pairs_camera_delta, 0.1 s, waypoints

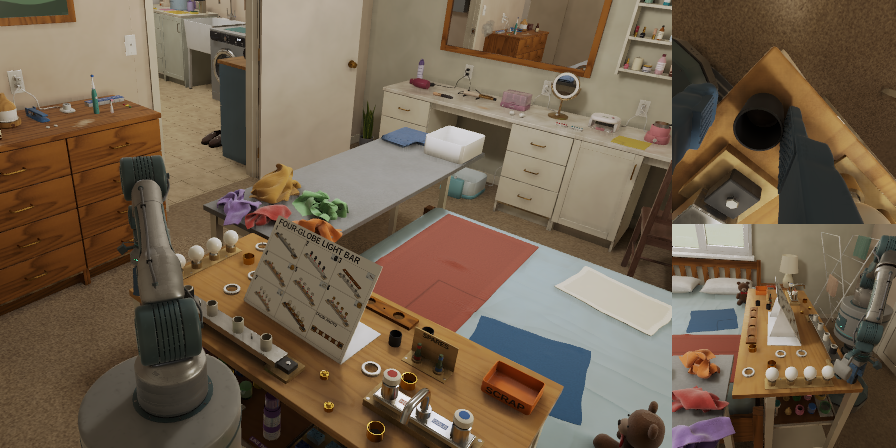R -617 195 1785, -8 88 46, 14 -45 88, 58. Base. Camera 1863, 7 -88 -46

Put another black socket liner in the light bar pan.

position x=+0 y=+0 z=+0 | base forward=+0 left=+0 turn_left=+0.0
